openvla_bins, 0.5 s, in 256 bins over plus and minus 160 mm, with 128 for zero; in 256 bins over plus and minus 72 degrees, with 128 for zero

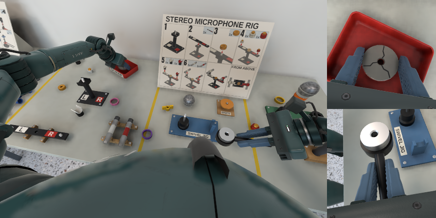R 226 89 410, -74 28 61, 19 -78 59, 14. L -214 -229 761, 24 10 97, 90 35 -25, 52. Base. Head 13 53. Camera 493, 0 -60 -80

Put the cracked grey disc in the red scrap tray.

128 128 128 128 128 128 0 128 125 124 128 128 128 152 128 128 128 128 128
